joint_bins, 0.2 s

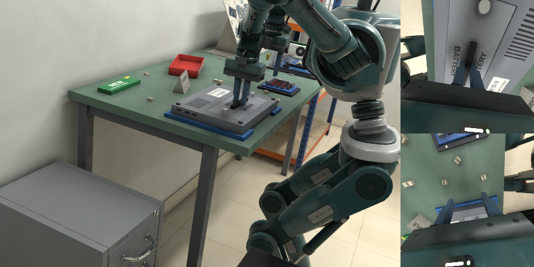R joints 100 27 -85 130 -77 92 -155, 282 -54 104, 1 1 -100, -98 20 -1, 63. L joints -45 141 44 134 -72 58 155, 314 166 52, -1 -1 -100, 98 -18 -1, 13. Torso joints 322. Base. Camera 110 1409 461, 22 -89 -39, -95 -29 12

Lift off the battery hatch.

128 128 128 128 128 128 128 145 129 128 129 128 129 129 127 0 128 128 128 128
